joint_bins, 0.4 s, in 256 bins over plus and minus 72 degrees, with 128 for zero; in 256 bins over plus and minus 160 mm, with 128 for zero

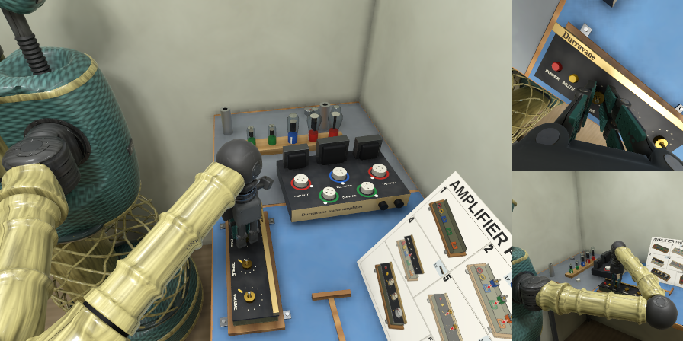R joints 87 80 104 130 -79 -97 -149, 521 -373 68, -2 7 -100, 33 -94 -7, 18. Torso joints 507. Base. Camera 525 -875 685, 5 76 -64, 99 -11 -5

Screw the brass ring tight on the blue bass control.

128 128 128 128 128 128 128 68 128 128 128 128
